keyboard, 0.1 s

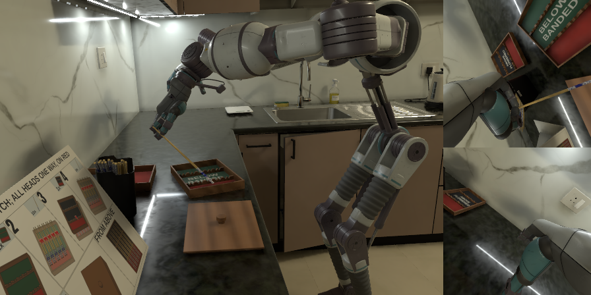R -164 218 1690, 0 100 0, -98 0 -18, 119, tips 21 -14 152, 30 130 154, 6 130 155. L -185 250 1020, -27 54 -79, 62 -53 -58, 0, tips 24 -49 132, 28 -67 135, 9 -55 81. Base. Camera 1284, -1 28 96, 100 4 0

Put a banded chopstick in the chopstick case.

L> f7 w11 k1 e3 l2
